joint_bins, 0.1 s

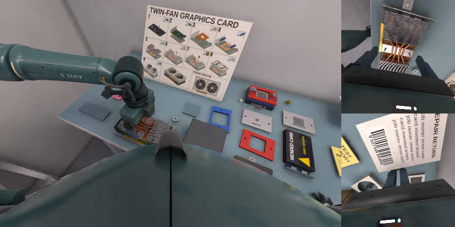R joints 68 80 -78 49 94 -80 -98, 358 -707 48, 0 0 -100, 91 -41 0, 10. L joints 90 34 -102 120 -96 79 -28, 356 94 61, 0 0 -100, 91 -41 0, 104. Torso joints 358. Base. Head 0 54. Camera 102 0 473, 58 0 -81, 0 -100 0

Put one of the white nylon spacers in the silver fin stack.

137 130 134 131 121 116 128 18 133 131 133 123 136 133 125 241 128 128 128 128 128 128
